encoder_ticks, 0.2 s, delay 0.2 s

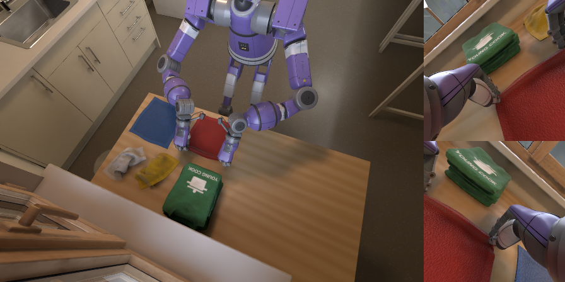R joints 69 27 -54 92 23 -73 47, 590 -96 844, 1 0 -100, 100 5 1, 0, tips 14 38 124, 20 54 125, 2 51 126, -12 47 122. L joints 78 33 -68 93 30 -68 55, 585 104 844, 0 0 -100, -100 6 0, 0, tips 16 -39 125, 21 -54 126, 2 -49 125, -13 -47 122. Torso joints 441. Base. Camera 921 266 1816, -37 -24 -90, -39 92 -8
2833,2359,1433,3091,2313,1222,2583,0,14,38,124,20,54,125,2,51,126,-12,47,122,2930,2426,1280,3105,2387,1273,2677,0,16,-39,125,21,-54,126,2,-49,125,-13,-47,122,441,0,0,2048

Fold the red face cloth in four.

2828,2393,1452,3204,2309,1155,2608,0,21,80,98,19,29,112,6,36,118,-12,48,122,2934,2465,1300,3219,2376,1210,2709,0,22,-86,96,18,-25,111,5,-37,118,-13,-47,122,441,0,0,2048
